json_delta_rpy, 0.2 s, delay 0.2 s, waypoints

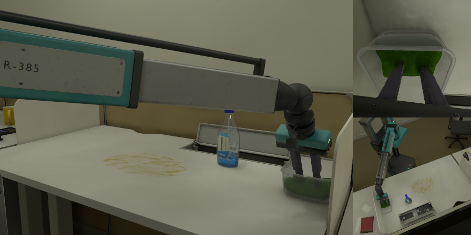R 351 -881 37, 28 -38 -88, 81 59 0, 37. Camera -429 -334 372, 96 -21 -18, -21 -98 0

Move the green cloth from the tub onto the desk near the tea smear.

{"arm": {"position": {"x": -0.9, "y": -0.1, "z": -1.9}, "rotation": {"roll": -0.3, "pitch": 0.1, "yaw": 0.0}, "grip": 0.38}}
